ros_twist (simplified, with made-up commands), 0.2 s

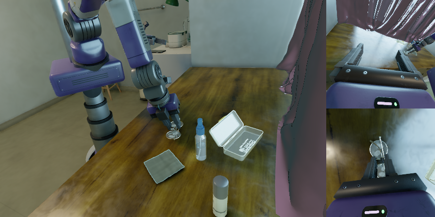R 204 -523 804, 36 12 -93, 76 -62 21, 24. L 437 32 1004, 36 -92 -16, -90 -39 18, 94. Camera -50 -1037 1164, 35 82 -45, 89 -45 -11

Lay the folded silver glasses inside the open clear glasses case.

right_twist: {linear: {x: 0.042, y: -0.059, z: 0.148}, angular: {x: 0.03, y: 0.03, z: -0.20}}
right_gripper: {position: 0.022}
left_twist: {linear: {x: 0.000, y: 0.000, z: 0.000}, angular: {x: 0.00, y: 0.00, z: 0.00}}
left_gripper: {position: 0.094}
